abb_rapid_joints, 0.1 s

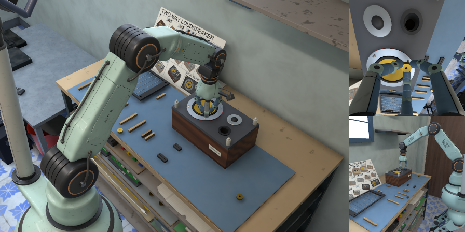R joints 0 30 88 0 55 -159, 539 1 176, 0 0 -100, -94 35 0, 17, tips 0 -17 146, 14 8 146, -14 8 146. Torso joints 288. Base. Camera -233 -644 1115, 49 52 -70, 73 -68 0
MoveAbsJ [0.0,29.7,87.8,0.0,55.5,-159.4], vmax, fine, tool0;
g_MoveTo 16.7;
Set_thumb [0.0,-17.1,145.7];
Set_index [13.9,7.6,145.7];
Set_middle [-14.0,7.9,146.0];
Set_torso [287.7];
Set_base [0.0,0.0,0.0];

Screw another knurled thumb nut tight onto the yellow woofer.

MoveAbsJ [-0.1,29.9,87.9,0.0,55.1,-159.4], vmax, fine, tool0;
g_MoveTo 1.7;
Set_thumb [0.0,-7.7,141.5];
Set_index [1.0,1.4,138.5];
Set_middle [-1.0,0.5,138.6];
